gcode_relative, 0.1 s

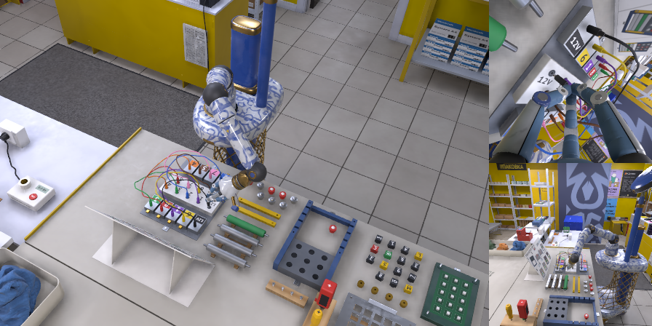R 522 230 930, 27 -64 -72, 22 -69 69, 0, tips 0 -5 148, 7 4 149, -5 5 149. Base. Camera 1518 870 2382, -62 -31 -72, -49 87 4

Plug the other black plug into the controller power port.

G91 G1 X-1.4 Y1.1 Z-0.8 A-0.9 B-1.2 C0.0 S9.4
